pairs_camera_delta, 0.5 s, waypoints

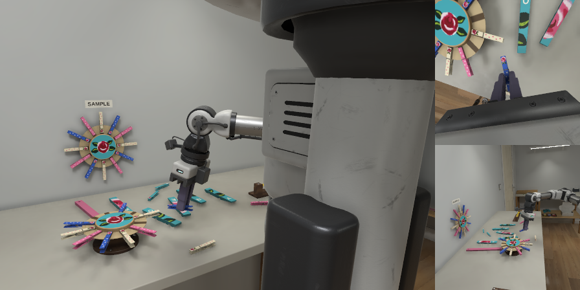R -88 151 773, -24 93 27, 42 -15 90, 9. Base. Camera 398, 2 -98 -20

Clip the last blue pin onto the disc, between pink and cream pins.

position x=-34 y=+31 z=-13 rotation rx=+2.7 ry=-30.1 rz=-0.6 grip=-9 | base forward=+0 left=+0 turn_left=+0.0
